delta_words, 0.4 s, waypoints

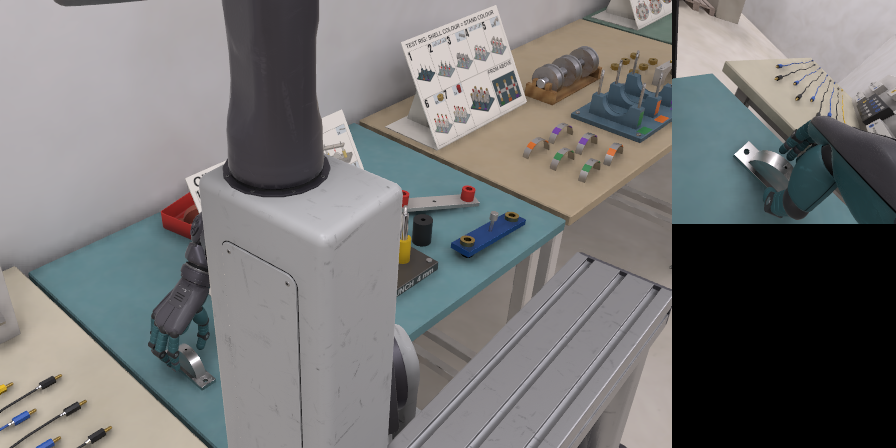R -268 998 1037, 0 100 -1, -61 -1 -79, 49, tips 15 14 122, 21 78 123, 4 77 123, -13 78 119, -28 82 106. Base. Camera 1858, 0 57 82, 100 0 0

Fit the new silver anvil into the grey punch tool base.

R down 12 tipaway 0 close 13t500506500i500492500m500492500r500493500l500493501 B500501500
